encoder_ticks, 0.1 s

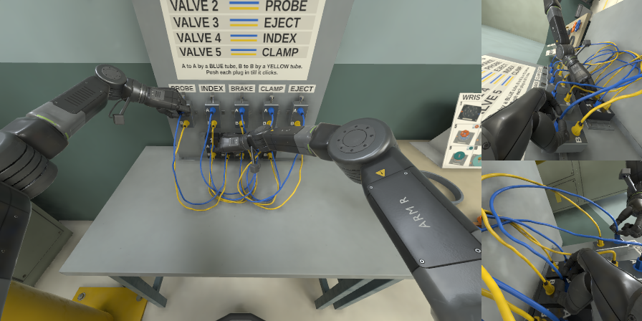R joints 100 2 -135 49 23 21 50, 690 64 99, 59 19 -79, -4 98 20, 2, tips 18 35 107, 18 60 108, 7 44 74, -10 40 66, -21 39 59. L joints 98 33 -84 42 137 -66 -104, 696 216 264, 55 -23 -80, 11 97 -21, 1, tips 17 -35 106, 18 -60 108, 6 -44 74, -10 -40 66, -21 -39 60. Torso joints 266. Base. Head 0 38. Camera 112 2 563, 75 0 -66, 0 -100 0
3188,2076,516,2611,2307,2290,2619,2,18,35,107,18,60,108,7,44,74,-10,40,66,-21,39,59,3162,2428,1092,2529,3604,1296,863,1,17,-35,106,18,-60,108,6,-44,74,-10,-40,66,-21,-39,60,266,0,0,2048,2049,2476

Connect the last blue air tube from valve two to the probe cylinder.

3188,2073,515,2607,2307,2293,2621,0,18,36,106,19,55,108,7,44,74,-10,40,66,-21,39,59,3162,2426,1092,2525,3603,1295,863,0,17,-36,106,18,-55,108,6,-44,74,-10,-41,66,-21,-39,60,266,0,0,2048,2048,2475
